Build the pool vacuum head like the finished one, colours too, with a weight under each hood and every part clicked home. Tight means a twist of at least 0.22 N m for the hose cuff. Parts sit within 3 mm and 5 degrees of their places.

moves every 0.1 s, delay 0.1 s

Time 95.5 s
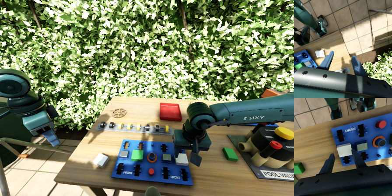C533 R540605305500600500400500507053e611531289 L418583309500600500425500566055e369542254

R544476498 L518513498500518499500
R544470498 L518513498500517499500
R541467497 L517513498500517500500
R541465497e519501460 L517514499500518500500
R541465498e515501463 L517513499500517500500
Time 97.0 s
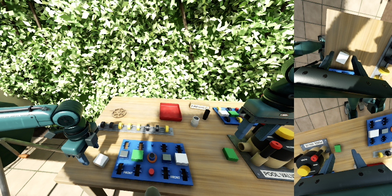C533 R582573303499600500400499507053e634534250 L446605306500600500515500599055e378539278

L511508500500511500500
L506505500500506500500
L502502500500502499500
hold
L500500500500500500500
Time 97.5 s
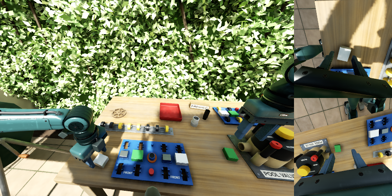C533 R582573303499600500400499507053e634534250 L451609306500600500532500595055e382540283

hold
L501501500
L502505501500501500500e504498504
L503510502501502500500
L503514502501502500500
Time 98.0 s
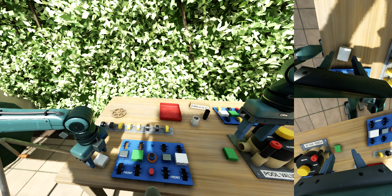C533 R582572303499600500400499507053e634534250 L452610306500600500532500595055e382540284

L501517500
L500513500
L500506500
hold
hold
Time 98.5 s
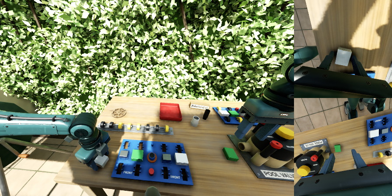C533 R582572303499600500400499507053e634534250 L453616306500600500534500594055e383542286

L500500500500500500460
L500500500500500500460
L500500500500500500460
L500500500500500500460
hold
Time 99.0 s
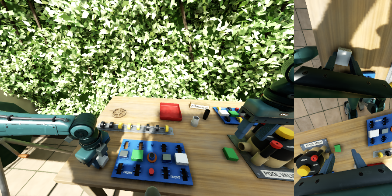C533 R582572303499600500400499507053e634534250 L453616306500600500534500594037e383542286

hold
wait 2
L500494500
L500486500
L502476501500499500500
L506471501500498500500
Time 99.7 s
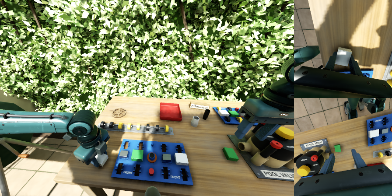C533 R582572303499600500400499507053e634534250 L453612306500600501534499594037e383541285

L517475503500494500500
L527483505499490500500e521486523
L535493507499488500500e531488530
L540500507500486500500
L534506505500488500500
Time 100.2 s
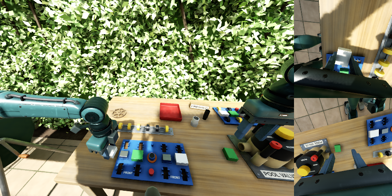C533 R582573303500600500400500507053e634534250 L466603309500600500518500598037e392535294

L526508504500491499500
L514507503500495499500
L505505501500498500500
L501503501
hold
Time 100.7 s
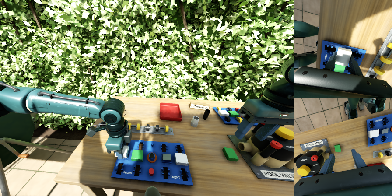C533 R582572303499600500400499507053e634534250 L475606311500600500506500600037e403535303

L500500500
hold
L500501500
L502506500
L504512501500501500500
L503512501
L501508500
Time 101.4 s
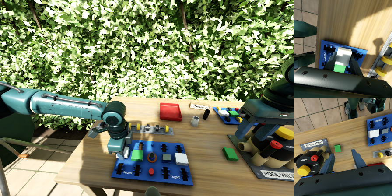C533 R582573303499600500400499507053e634534250 L476609311500600500507501600037e404537304

hold
hold
hold
L500503501
L500505501
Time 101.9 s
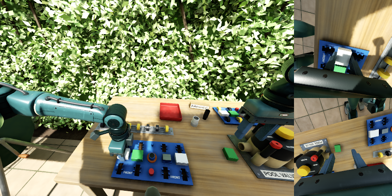C533 R582573303499600500400499507053e634534250 L477611311500600500507500600037e404538304

L500504500
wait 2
L500502500
L500504500
L500507500
L500511500
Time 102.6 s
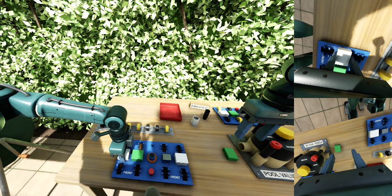C533 R582572303499600500400499507053e634534250 L476613311500600500507500600037e405539305

L500514500
L500516500
L500517500
L500516500
L500512500
L500507500
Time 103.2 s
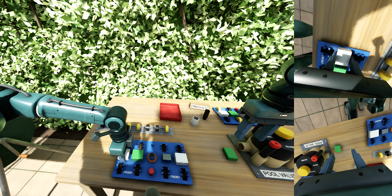C532 R582573304499600500400499507053e634534251 L476613312500600500507500600037e405540305

L500502500e500497500
L500499500
L500498500500500500500
hold
hold
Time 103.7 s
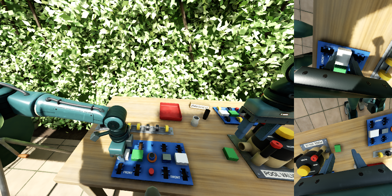C533 R582572303499600500400499507053e634534250 L476613311500600500507500600037e405538304

hold
R501502500500502499500 L500499500
R502505501500505499500 L500500500500500500510
R503508503500510499500 L500500500500500500508
R503511503500514499500 L500499500
R504513504500516498500 L500495500
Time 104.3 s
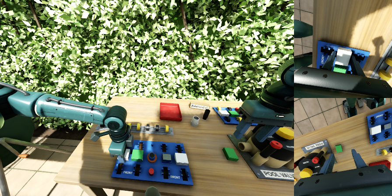C533 R583575304501600500402501518053e634534251 L476613311500600500507500600045e405538304

R505514504500517498500 L500490500
R505514504500518498500 L500486500
R505513504500518498500 L498486500
R505514504501518498500 L490486501
R504514504501518498500 L480488501
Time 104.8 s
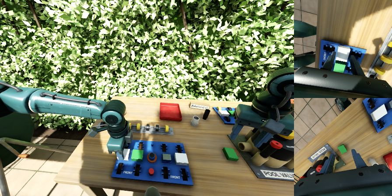C533 R586582306505600499413505549053e634536251 L475606311500600500507500600045e403536303

R504513504501518498500e500498501 L469486501
R504513504501518498500 L460483502
R504513504501517498500 L458478502
R505515504501517498500 L460473502
R505514504501518498500 L462470502
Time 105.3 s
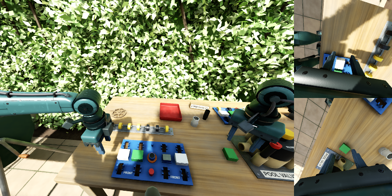C533 R588590309508600498435506576053e634537253 L457597312500600501507499600045e388534290

R505513504502518498500 L461469502
R505513504502517498500 L461468502e481496467
R504514504501517498500 L462469502
R504514504502518497500 L464471502
R505514504502518497500 L468475502
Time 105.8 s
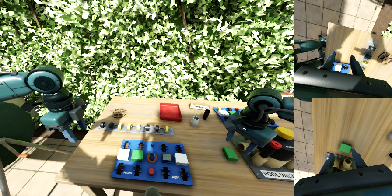C533 R591598311511599498464506593053e633538255 L435579313500600501507499600045e375533271

R505513504502517498500 L479483501
R505513504502517498500 L490491501
R505514504503517498500 L497496501
R504514504503517498500e498499505
R504511504502516498500 L500500500
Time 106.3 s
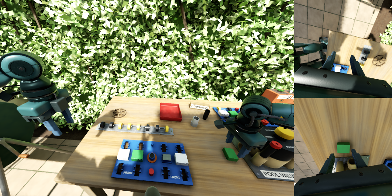C533 R593606313515599498497503600053e633539257 L428573313500600501507499600045e373535265

R503508504502514498500
R502507502501509499500
R502505501501504499500
hold
hold
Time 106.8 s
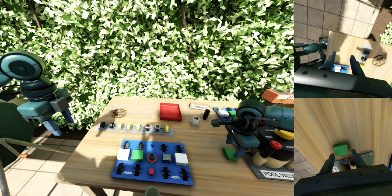C533 R595609314517598497515500599053e632539259 L428573313500600501507499600045e373534265

hold
R500498500500499501500
R500497500499497501500
R500497500498492501500
R500498500498487501503
R500499499498484502500
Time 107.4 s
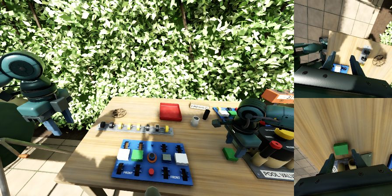C533 R595608314516599497507502600054e632539259 L428573313500600501507499600045e373534265

R500498499498483503500
R500492500498483503500
R500486500498483502500
R499484499498482502500
R499486499498482502500
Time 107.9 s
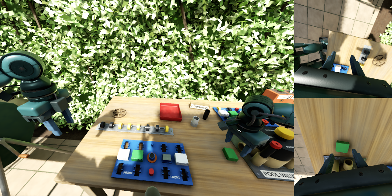C533 R594604314512599498474505597056e633539256 L428573313500600501507499600045e373534265

R500491499498483502500
R500497500499483502500
R500500500499483502500
R500500499498483502500
R500500500498483503500e501499497
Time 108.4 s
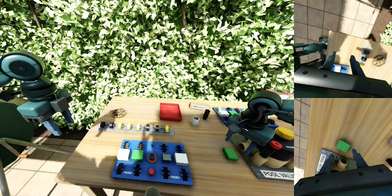C533 R594601314509600499444506582056e634540254 L428573313500600501507499600045e373534265

R500501500499482503500
R500500500500482502500
R500500499499483502500
R500500499499483502500
R500500499500483502500
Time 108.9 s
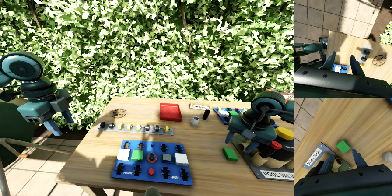C533 R594601314505600499419504559056e634540252 L428573313500600501507499600045e373535265

R500500499500483502500
R500500500500483502500
R499500500500482502500
R499500499500483502500
R500500499500487501500
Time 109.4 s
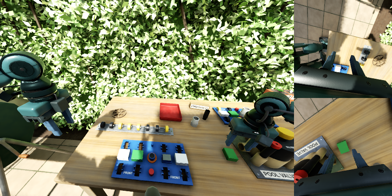C533 R594601313501600500404501529056e635541250 L428573313500600501507499600045e373535265

R500500500500491501500
R500500500500495500500
R500500500500498500500
hold
hold
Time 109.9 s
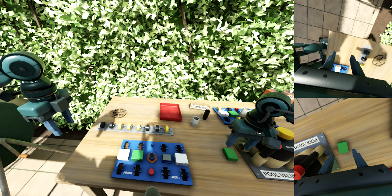C533 R594601313500600500401500517056e635542249 L428573313500600501507499600045e373535265

R501513501
R501525501499501499500e499501505
R500527500e499500505
R500523501e499502505
R500521500e499502504
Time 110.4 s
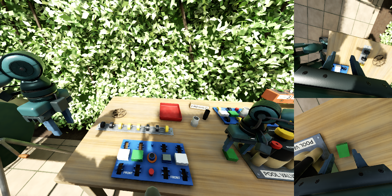C533 R594610313501600499402501518056e635542251 L428573313500600501507500600045e373534265

R500518500
R500512500 L500501500499500500500
R500506500
R500502500 L500500500
R500501500
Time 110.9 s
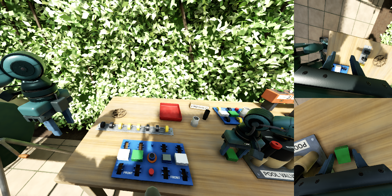C533 R594617313500600499402501518056e634543253 L428573313500600500507500600045e373534265

R500500500500500500460
R500500500500500500460
R500500500500500500460
R500500500500500500460
R500500500500500500490
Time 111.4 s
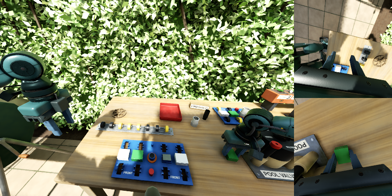C533 R594617313501600499402501518037e634543253 L428573313500600500507500600045e373534265

R500500500500500500490
R500500500500500500490
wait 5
R500492500
R500482500
R500472500
R499467500
R499472500
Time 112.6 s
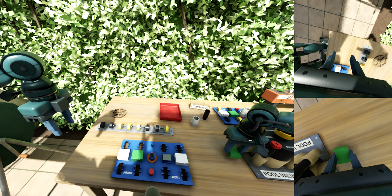C533 R594610313501600500402501518037e635542251 L428573313500600500507500600045e373534265

R497481499500501500500
R492490499500505500500
R485497499500509500500
R478500499500513500500
R473500498500515501500
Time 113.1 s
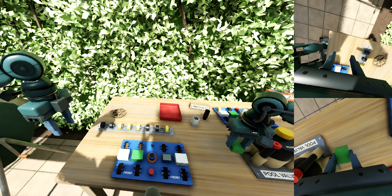C533 R591601313501600500403501525037e634540252 L428573313500600500507500600045e373534265

R470500498500517501500e494490517
R470499498500517500500
R470498498500517500500
R470498497500517501500
R470498497500518501500
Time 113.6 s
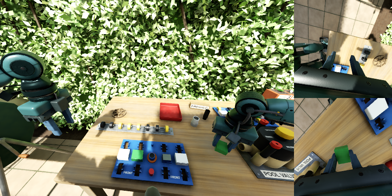C533 R575600312500600499416501554037e630536262 L428573313500600500507500600045e373534265

R470497498501518500500
R470498498501517500500
R469499498500517500500
R470500498500518501500e483491523
R470501498500518501500e482490522
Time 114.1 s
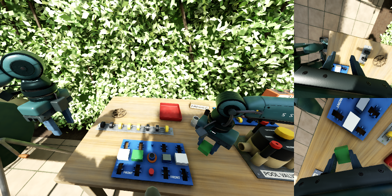C533 R558599310501600500438500578037e623532275 L428573313500600500507500600045e373534265

R470502497500518500500e480491523
R470502498500517500500
R470502498500517501500
R470503498500518501500
R470504497500518500500
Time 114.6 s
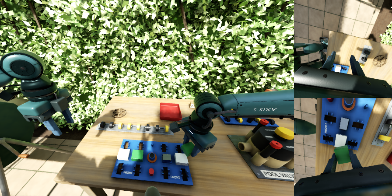C533 R542600308500600500467500594037e612527287 L428573313500600500507500600045e373534265

R470505497500517500500
R470508498501517501500
R473510498501516501500e473500517
R479509498500512500500e478499513
R486507499500509500500
